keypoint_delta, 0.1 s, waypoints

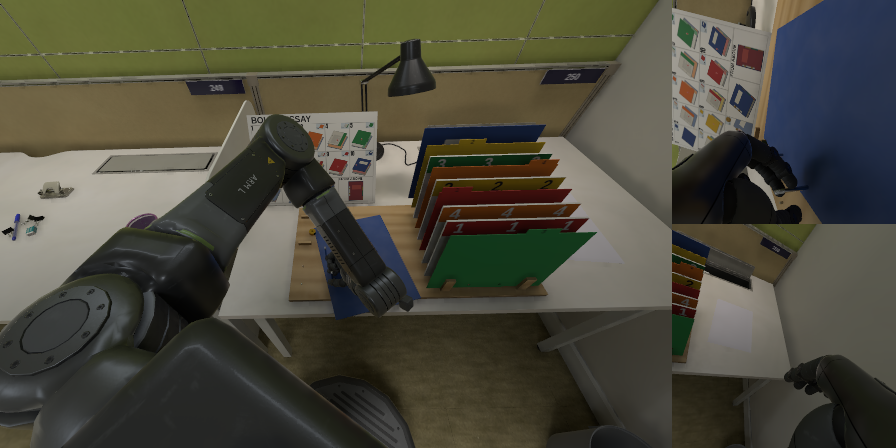R 594 124 -30, 0 100 0, 53 0 85, 96, tips 15 -12 123, 21 106 124, 4 106 125, -13 107 122, -28 104 102. L -22 580 313, -61 79 8, -13 0 -99, 15, tips 15 -32 124, 24 -62 125, 6 -62 125, -10 -40 66, -21 -39 60. Base. Head 32 48. Camera 627, -2 76 65, 100 2 0

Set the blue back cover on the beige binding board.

R500500501501500499501500499 L498499476500500504499501495t500500500i500500500m500500500r500500500l500500499 B500500500
